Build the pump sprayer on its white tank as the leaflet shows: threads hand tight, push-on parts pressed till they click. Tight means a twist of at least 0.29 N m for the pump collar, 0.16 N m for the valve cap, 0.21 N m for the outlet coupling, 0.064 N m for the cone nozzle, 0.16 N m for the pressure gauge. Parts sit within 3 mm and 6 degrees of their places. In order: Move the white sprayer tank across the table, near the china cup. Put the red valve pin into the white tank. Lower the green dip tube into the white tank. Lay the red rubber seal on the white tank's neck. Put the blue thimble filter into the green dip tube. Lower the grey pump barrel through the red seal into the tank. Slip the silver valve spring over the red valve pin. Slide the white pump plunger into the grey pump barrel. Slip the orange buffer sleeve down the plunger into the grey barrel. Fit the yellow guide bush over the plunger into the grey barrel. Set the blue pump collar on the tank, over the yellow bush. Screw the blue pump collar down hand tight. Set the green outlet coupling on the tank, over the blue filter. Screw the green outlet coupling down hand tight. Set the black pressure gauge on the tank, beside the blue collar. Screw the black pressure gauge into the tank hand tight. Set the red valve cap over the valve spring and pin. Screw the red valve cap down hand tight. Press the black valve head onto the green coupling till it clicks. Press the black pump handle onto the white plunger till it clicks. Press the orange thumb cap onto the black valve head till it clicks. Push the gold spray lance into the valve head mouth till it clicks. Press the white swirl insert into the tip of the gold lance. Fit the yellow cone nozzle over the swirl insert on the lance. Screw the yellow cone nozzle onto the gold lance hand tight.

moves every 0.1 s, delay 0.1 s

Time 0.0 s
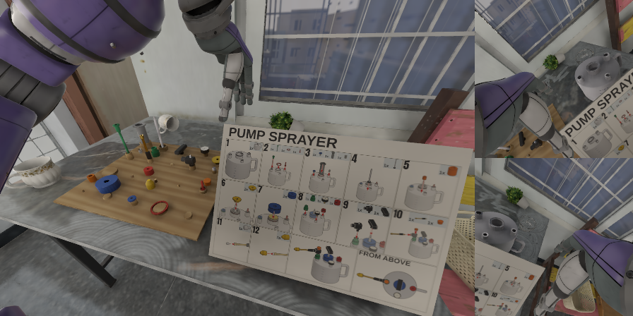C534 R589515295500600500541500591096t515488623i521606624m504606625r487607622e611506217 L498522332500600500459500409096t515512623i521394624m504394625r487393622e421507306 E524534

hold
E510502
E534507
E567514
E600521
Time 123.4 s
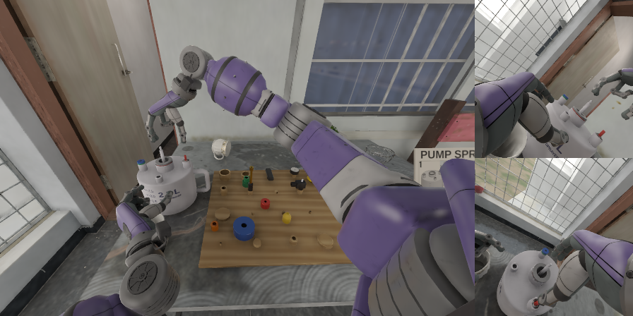C531 R449547359497600498401497510071t515504625i523592625m506590625r490540566e534530334 L444572328507514599598519491041t515492625i515414626m506456575r490460566e422580220 E452531

R535518484500497499500t500502500i500498500m500500499
R533528481500497499500t500505499i500498500m500499499r500500499
R533535478500496499500t500500499i500498500m500497500r500500501
R531537475500496499500t500504500i500495500
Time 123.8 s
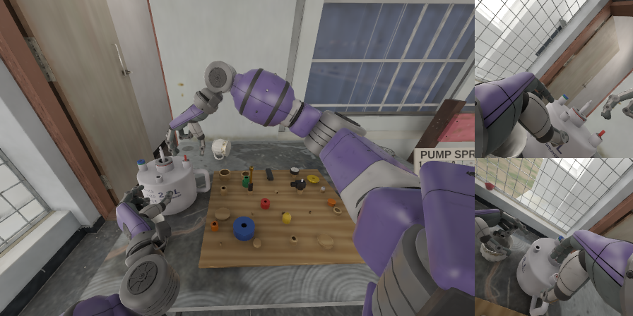C531 R464556351499600499400499506059t515511624i523586625m506584625r490540565e552534332 L444572328507514599598519491041t515492625i515414626m506456575r490460566e422580220 E452531

R527538473500496500500t500504500i500495500m500496500r500500501
R523539472499497500500t500502500i500499500m500499500
R521541470499497499500t500506500i500498500m500498500r500500498
R519541470500497499500t500501500i500499500m500499500r500500499
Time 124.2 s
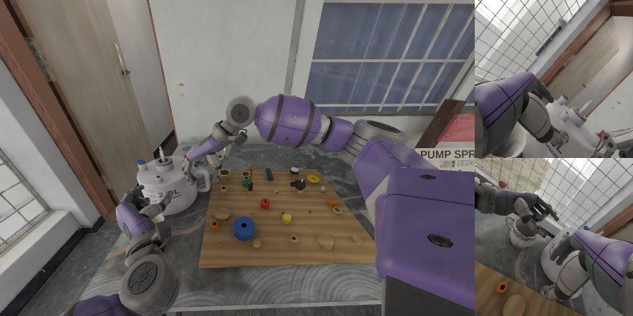C531 R477576337499600500400499500051t515515624i523581625m506579625r490540566e573537325 L444572328507514599598519491041t515492625i515414626m506456575r490460566e422580220 E452531

R515537472500497499500t500505500i500497500m500498500r500500499
R512533474t500499500i500499500m500500501r500500501
R508527481500498500500i500499500m500501500
R504519490m500501500
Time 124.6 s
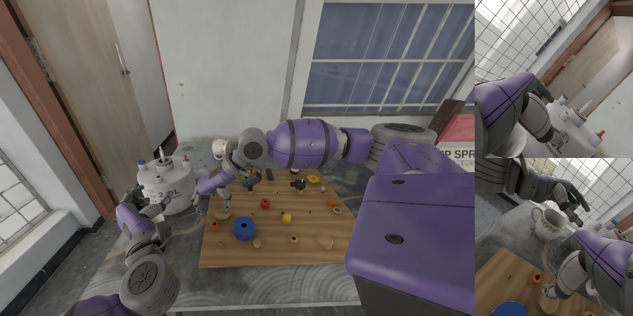C531 R482589327500600500400500497047t515517624i523579625m506578626r490540566e579536321 L444572328507514599598519491041t515492625i515414626m506456575r490460566e422580220 E452531

R502510496
Rt500499500
R500500500
hold
R499501500t500503500i500497500m500497500
R497505501t500505500i500495500m500495500
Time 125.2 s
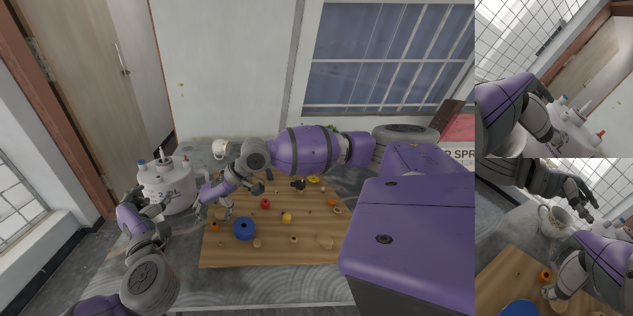C531 R483593325500600500400500496049t515515624i523579625m506579625r490540566e580536321 L444572328507514599598519491041t515492625i515414626m506456575r490460566e422580220 E452531

R495509501i500495500m500495500
R496511501t500504500i500495500m500495500
R499511501t500504500i500495500m500495500
R500510500i500495500m500495500
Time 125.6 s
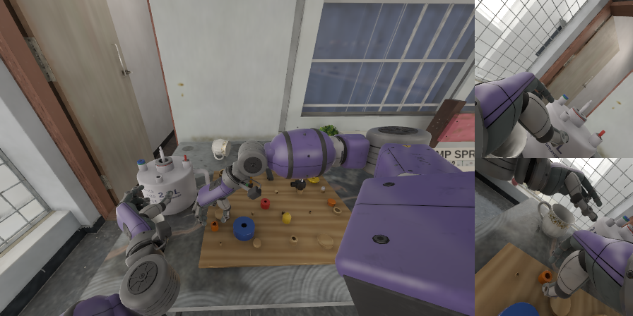C531 R481596326500600500400500496038t515520624i523573625m506573625r490540566e578538322 L444572328507514599598519491041t515492625i515414626m506456575r490460566e422580220 E452531

R500509500t500504500i500495500m500495500
Rt500504500i500495500m500495500
Rt500504500i500495500m500495500
R500500500t500504500i500495500m500495500
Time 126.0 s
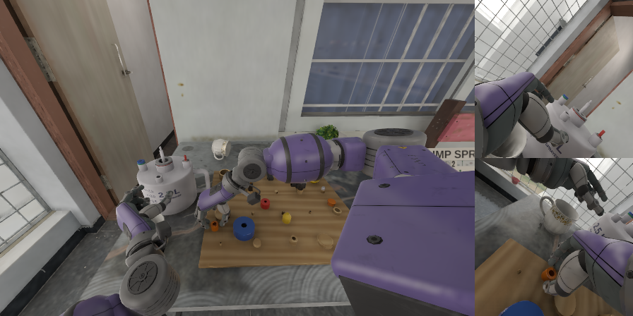C531 R481600326500600500400500496026t515525624i523566625m506566625r490540566e578539322 L444572328507514599598519491041t515492625i515414626m506456575r490460566e422580220 E452531

Rt500504500i500495500m500495500
Rt500504500i500495500m500495500
Rt500504500i500495500m500495500
Rt500499500i500499500m500495500
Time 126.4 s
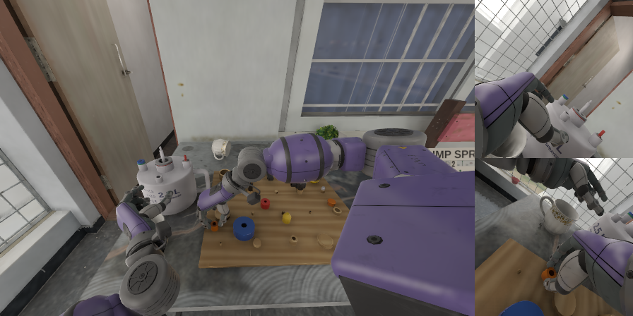C531 R481600326500600500400500496017t515528624i524561626m506561626r490540566e578539322 L444572328507514599598519491041t515492625i515414626m506456575r490460566e422580220 E452531

Rt500504499i500498499m500499499
Rt501509497i499496498m500498498r500500498
Rt501511497r500500497
Rt501509498m500497499
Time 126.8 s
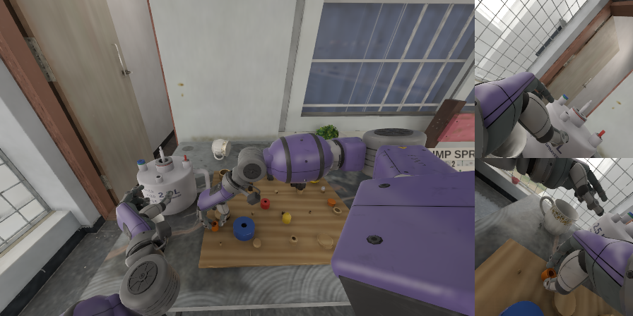C531 R481600326500600500400500496016t515529624i524559625m506559625r490540566e578539322 L444572328507514599598519491041t515492625i515414626m506456575r490460566e422580220 E452531

Ri499495499m500496499r500500497
R500499500m500495498r500500497
R500494501
R498487502t501509498r500500497
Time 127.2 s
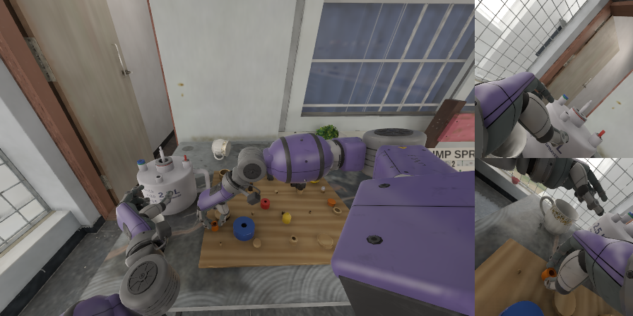C531 R481600326500600500400500496015t515529624i523560626m506559625r490540561e578538322 L444572328507514599598519491041t515492625i515414626m506456575r490460566e422580220 E452531

R493478505
R487470509r500501497
R481465515t501510497e480498511
R475462520i499495498r500501498
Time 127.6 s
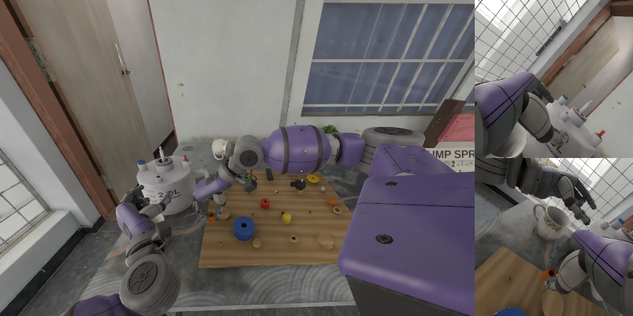C531 R477589329500600500400500496015t515529624i523559626m506559625r490541558e573538325 L444572328507514599598519491041t515492625i515414626m506456575r490460566e422580220 E452531

R472459523r500501499
R472458523t501511497i499494498r500501499
R472459522m499495498r500501499
R471461522r500501499
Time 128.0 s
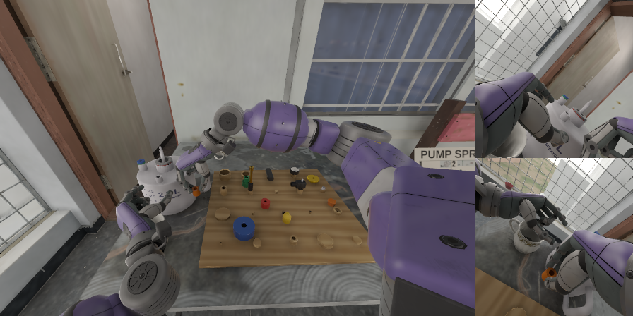C531 R465570339500600500400500496014t515530624i523559625m506559625r490542556e558537331 L444571328506514599598519491041t515492625i515414626m506456575r490460566e422580220 E452531

R469462524
R468463526
R468465525
R468466525e454480500
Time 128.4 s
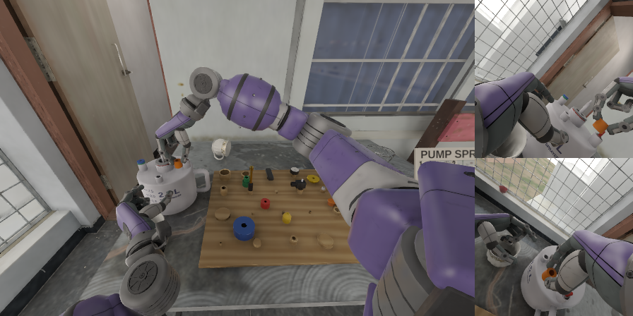C531 R453556348500600499400500496014t515530624i524559625m506559625r490543555e543534333 L444571328506514599598519491041t515492625i515414626m506456575r490460566e422580220 E452531

R472475523e458479498
R476484520e466485495
R482495515e474492496
R488504510e484497498
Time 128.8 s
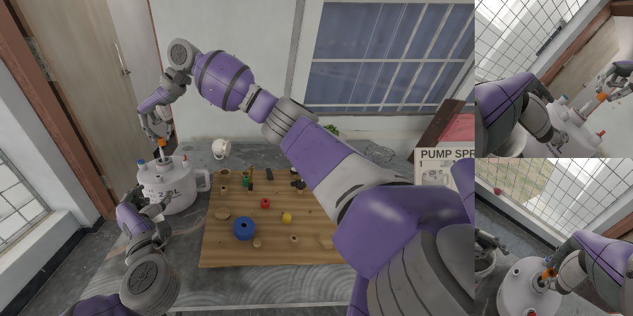C531 R440544359500600499400500496014t515530624i524559626m506559625r490543555e522526332 L444571328506513599598519491041t515492625i515414626m506456575r490460566e422580220 E452531

R494506506
hold
hold
hold
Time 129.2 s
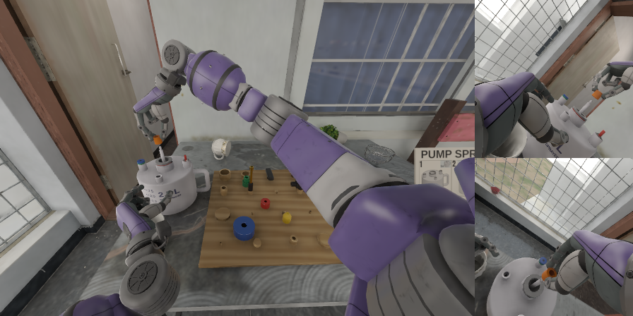C531 R438545361500600500400500496014t515530624i524559626m506559625r490543555e520526332 L444571328507514599598519491041t515492625i515414626m506456575r490460566e422580220 E452531

R501504501498500501500
R501507502497500502500
R501508502
R501507500499500501500
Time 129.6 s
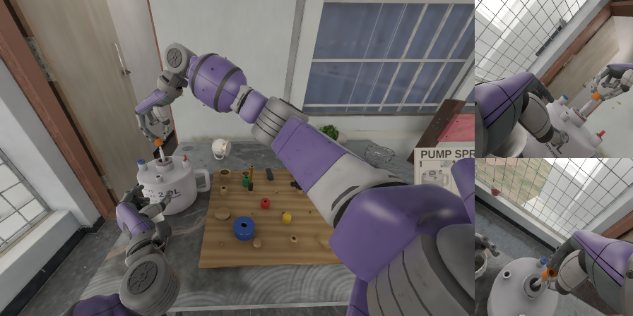C531 R438547361499600498400499496014t515530624i524559626m506559625r490543555e521527332 L444571328507514599598519491041t515492625i515414626m506456575r490460566e422580220 E452531

R500509499
R500513500
R500520501
R500524500
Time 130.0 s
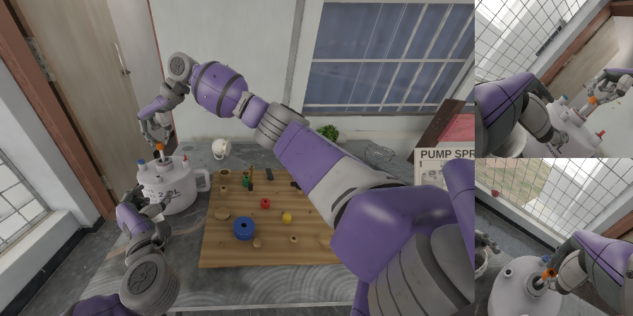C531 R438552361498600497400498496014t515530624i524559626m506559625r490543555e523531333 L444571328507514599598519491041t515492625i515414626m506456575r490460566e422580220 E452531

R500519500
R500512500
R500509500
R500508500
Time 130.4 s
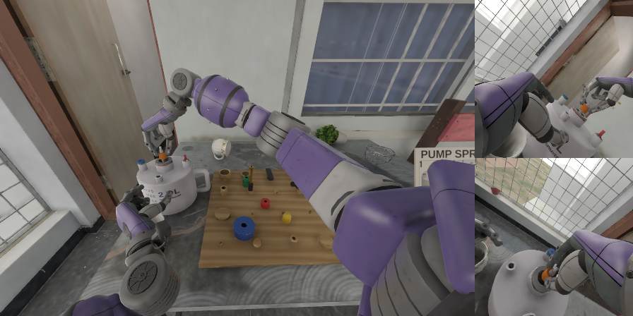C531 R438559361498600497400498496014t515530624i524559626m506559625r490543555e524534333 L444571328507514599598519491041t515492625i515414626m506456575r490460566e422580220 E452531

R500507500
R500506500
hold
R500501500
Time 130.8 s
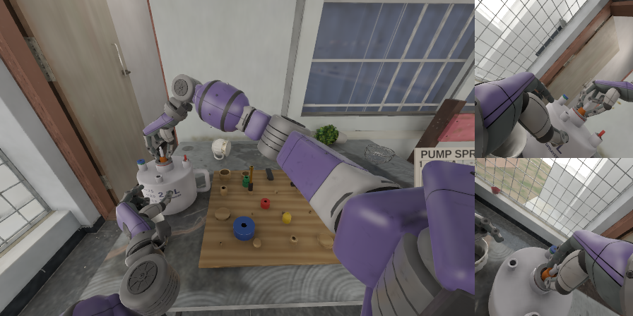C531 R438562361498600497400498496014t515530624i524559626m506559625r490543555e525536333 L444571328507514599598519491041t515492625i515414626m506456575r490460566e422580220 E452531

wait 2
Rt500505499i499497499m500498499
Rt500501500i500499500m500499500
Rt500499500i500501500m500501500
Rt500499500i500502500m500502500
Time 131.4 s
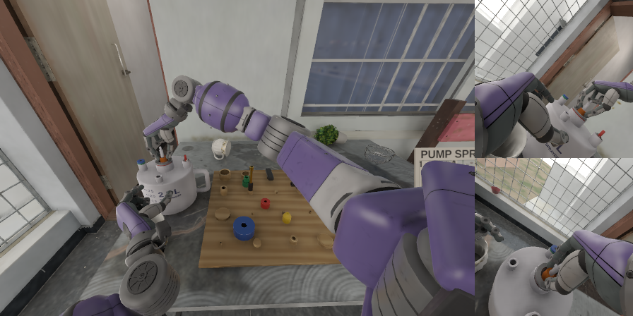C531 R438563361498600497400498496015t515529624i523560626m506559625r490543555e525536333 L444571328507514599598519491041t515492625i515414626m506456575r490460566e422580220 E452531

Rt500498500i500503500m500503500
Rt500497500i500503500m500503500
Rt500493500i500509500m500510500r500499504
Rt500495500r500499505
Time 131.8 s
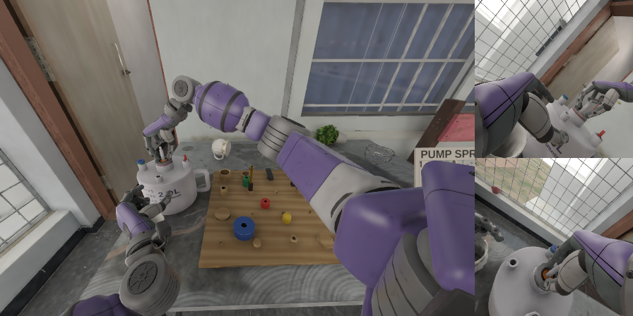C531 R438563361498600497400498496021t515527624i524563626m506562625r490543555e525536333 L444571328507514599598519491041t515492625i515414626m506456575r490460566e422580220 E452531

Rt500498500r500499506
Rm501502500r500499505
Rr500499505
Rr500499504
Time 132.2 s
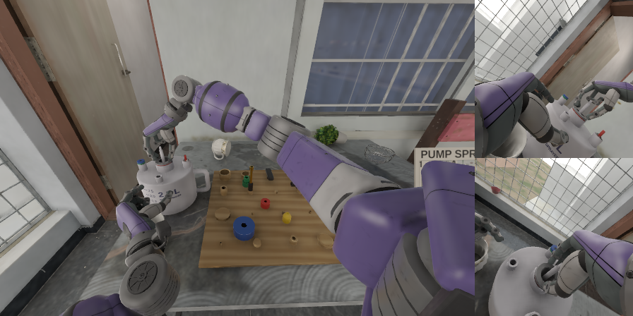C531 R438563361498600497400498496033t515522624i524571626m506571625r490541562e525536333 L444571328507514599598519491041t515492625i515414626m506456575r490460566e422580220 E452531

R500499500t500498500i500502500m500502500
R500494500t500492500i500508500m500508500
R501487500t500487500i500513500m500513500
R502479501t501483500i500516500m500516500
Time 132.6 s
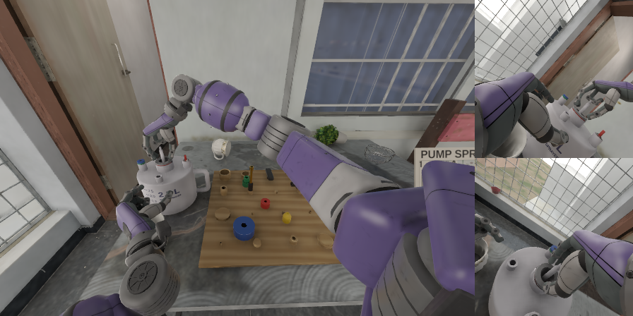C531 R438561361498600497400498496043t514518624i524576626m506576625r490540566e524535333 L444571328507514599598519491041t515492625i515414626m506456575r490460566e422580220 E452531

R504475503t501486500i500514500m500514500e498483500
R511475506e502483501
R519478511500499500500t500496500
R525487514
